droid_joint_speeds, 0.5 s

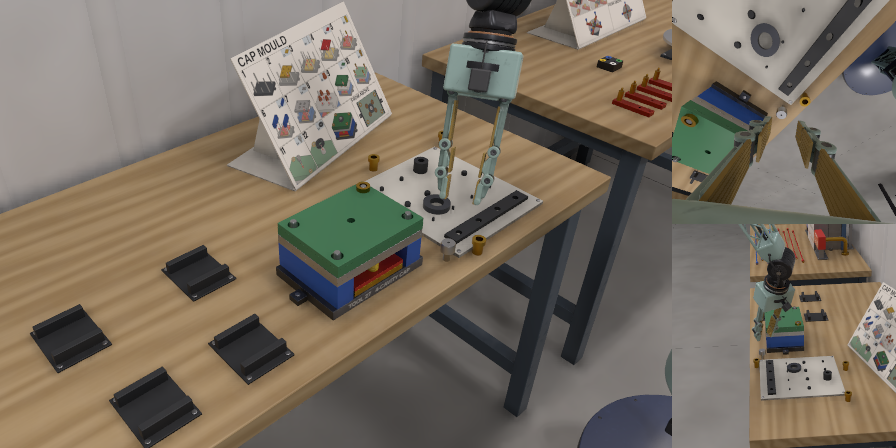R joints 71 25 125 38 41 48, 342 -486 131, 35 20 -91, -50 87 0, 46. Torso joints 56. Camera 1166 99 780, -53 -60 -60, -75 66 0

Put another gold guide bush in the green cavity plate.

[-0.35, -0.04, 0.21, -0.95, -0.48, 1.12, 0.74, 0.000]
